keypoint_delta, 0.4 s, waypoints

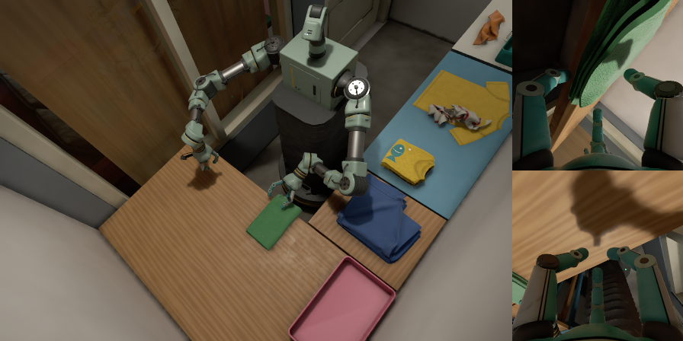R -445 1298 730, 0 100 0, 23 0 97, 33, tips 0 -24 147, 21 12 147, -21 12 147. L -118 1406 558, -67 47 -58, 40 -43 -81, 87, tips 0 51 147, 44 -26 147, -45 -26 147. Base. Camera 2204, -14 88 45, 99 16 0

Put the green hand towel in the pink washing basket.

R500500500501500504499500496t500499500i500500500m500500500 L492481492498501504501497497t500499500i501500500m500500500 B500500500
